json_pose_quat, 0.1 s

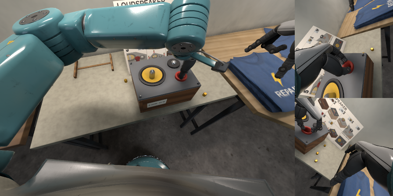R 484 -321 212, 0 0 -100, 94 34 0, 71, tips 15 -12 123, 16 106 124, 6 43 75. L 487 -106 137, 0 -1 -100, -91 42 0, 22, tips 15 -30 124, 21 -67 125, 4 -66 125. Base. Camera 197 5 425, 51 4 -86, 8 -100 0
{"right": {"position": [0.484, -0.321, 0.212], "rotation": [0.000, -0.573, -0.820, -0.002], "gripper": 0.071, "thumb": [0.015, -0.012, 0.123], "index": [0.016, 0.106, 0.124], "middle": [0.006, 0.043, 0.075]}, "left": {"position": [0.487, -0.106, 0.137], "rotation": [0.004, 0.537, -0.843, 0.006], "gripper": 0.022, "thumb": [0.015, -0.030, 0.124], "index": [0.021, -0.067, 0.125], "middle": [0.004, -0.066, 0.125]}, "base": [0.000, 0.000, 0.000]}

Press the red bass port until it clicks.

{"right": {"position": [0.485, -0.318, 0.208], "rotation": [0.000, -0.549, -0.836, -0.002], "gripper": 0.060, "thumb": [0.015, -0.003, 0.124], "index": [0.015, 0.096, 0.125]}, "left": {"position": [0.485, -0.104, 0.134], "rotation": [0.003, 0.536, -0.844, 0.000], "gripper": 0.056, "thumb": [0.014, -0.002, 0.124], "index": [0.021, -0.072, 0.125], "middle": [0.004, -0.078, 0.126]}}
